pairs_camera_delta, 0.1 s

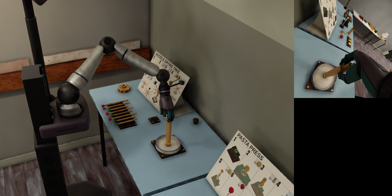R 124 110 1895, 1 83 55, 17 55 -82, 21, tips 15 28 124, 23 65 125, 6 64 126, -10 43 56, -22 42 51. Base. Camera 2115, 0 -83 -55

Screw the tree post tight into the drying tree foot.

position x=+1 y=-2 z=+0 rotation rx=+0.1 ry=+29.6 rz=+19.6 grip=-15 thumb thumb_x=+2 thumb_y=+21 thumb_z=-6 index index_x=-1 index_y=-9 index_z=-3 middle middle_x=+0 middle_y=-11 middle_z=-4 ring ring_x=+0 ring_y=+0 ring_z=+0 little little_x=+0 little_y=+0 little_z=+0 | base forward=+0 left=+0 turn_left=+0.0
